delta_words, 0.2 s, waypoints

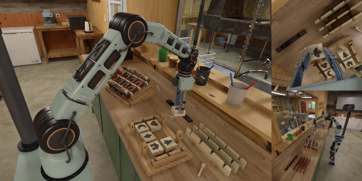R 237 500 729, 0 100 0, 10 0 -99, 57. Base. Camera 650, 1 49 87, 100 -2 0

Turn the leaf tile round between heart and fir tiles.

R left 14 up 8 near 13 ccw 17 close 9 B500500500
